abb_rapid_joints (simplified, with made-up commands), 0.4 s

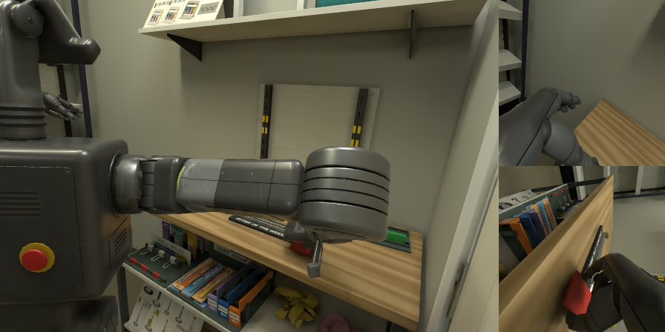R joints 75 136 -107 116 -12 26 26, 213 -570 881, 56 -42 -72, 61 80 0, 35, tips 15 13 124, 15 82 126, 6 44 67, -10 40 60, -21 40 54. L joints 69 26 -4 92 55 -93 59, 593 207 1190, 20 -80 -57, -97 -25 1, 96, tips 15 12 123, 21 -106 124, 4 -106 125, -13 -107 122, -28 -104 102. Torso joints 253. Base. Camera -453 -324 1308, 96 -11 -27, -10 -99 5
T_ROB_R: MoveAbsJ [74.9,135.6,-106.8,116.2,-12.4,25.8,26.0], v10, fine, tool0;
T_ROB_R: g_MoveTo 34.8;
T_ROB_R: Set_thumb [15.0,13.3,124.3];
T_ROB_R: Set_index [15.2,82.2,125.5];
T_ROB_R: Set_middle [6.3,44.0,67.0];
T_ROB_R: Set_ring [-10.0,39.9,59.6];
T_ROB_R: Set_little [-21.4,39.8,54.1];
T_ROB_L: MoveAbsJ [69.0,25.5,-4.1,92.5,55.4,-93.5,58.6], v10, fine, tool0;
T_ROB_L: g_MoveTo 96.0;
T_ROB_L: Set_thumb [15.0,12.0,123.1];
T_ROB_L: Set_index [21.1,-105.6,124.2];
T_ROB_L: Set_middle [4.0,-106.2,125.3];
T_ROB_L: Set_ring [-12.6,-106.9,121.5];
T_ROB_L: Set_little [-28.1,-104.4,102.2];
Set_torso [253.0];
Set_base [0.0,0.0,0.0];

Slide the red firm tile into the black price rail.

T_ROB_R: MoveAbsJ [65.0,134.9,-98.0,114.1,-6.7,31.3,37.6], v100, fine, tool0;
T_ROB_R: g_MoveTo 20.1;
T_ROB_R: Set_thumb [15.4,19.8,123.6];
T_ROB_R: Set_index [16.0,75.6,124.8];
T_ROB_R: Set_middle [6.3,44.5,64.2];
T_ROB_R: Set_ring [-10.0,40.9,58.1];
T_ROB_R: Set_little [-21.5,41.1,52.1];
